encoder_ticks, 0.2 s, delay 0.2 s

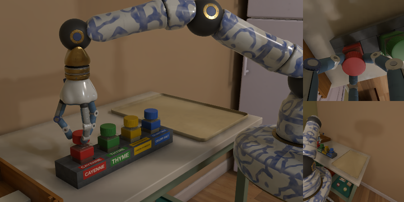R joints -40 56 26 51 -23 77 -162, 452 479 117, 2 0 -100, -74 -67 -2, 38, tips 0 -26 146, 23 14 146, -24 13 146. Torso joints 522. Base. Camera -204 930 444, 64 -71 -29, -74 -67 0
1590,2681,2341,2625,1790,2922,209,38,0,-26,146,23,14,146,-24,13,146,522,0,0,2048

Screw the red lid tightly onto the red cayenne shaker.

1583,2684,2327,2622,1800,2919,284,23,0,-19,144,13,9,142,-14,7,141,522,0,0,2048
